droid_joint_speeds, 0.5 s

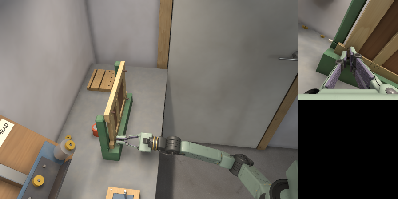R joints 85 53 -75 109 -139 24 -15, 868 -228 90, 100 9 -1, 8 -86 50, 6. Torso joints 617. Base. Camera 605 429 1059, 14 -69 -71, -98 -21 1

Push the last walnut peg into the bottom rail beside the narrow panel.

[-0.05, 0.01, 0.02, -0.04, 0.00, -0.01, 0.00, 1.00, 0.000, 0.000, 0.000, 0.000]
